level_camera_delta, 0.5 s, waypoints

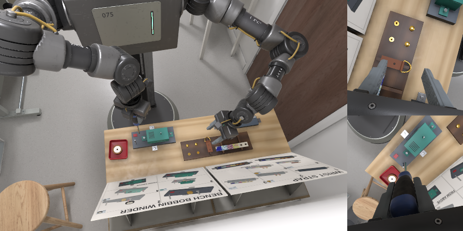R -102 753 353, 0 100 -1, 92 -1 -39, 29. L 215 909 353, -41 91 -11, -26 1 97, 60. Base. Camera 1002, 5 90 44, 100 -5 0

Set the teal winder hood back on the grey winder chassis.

R516559506501492501473 L500500500500500500500 B500500500
